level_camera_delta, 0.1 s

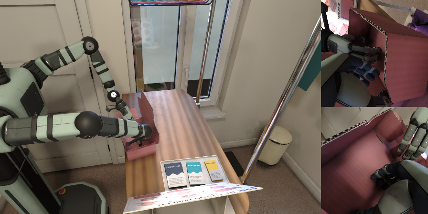R -107 784 690, 2 100 -4, -35 4 94, 57, tips 12 5 104, 18 74 106, 3 75 105, -10 75 102. L -152 750 819, 48 86 16, -36 3 93, 39, tips 13 -16 104, 18 -66 105, 3 -69 105, -10 -66 102. Base. Camera 1661, 1 60 80, 100 -1 0

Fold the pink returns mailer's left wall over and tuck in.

R500511498497501500504t500500500i499499500m498509501r500500500 L500506503502499501487t500490498i500506499m500505499r500502500 B500500500
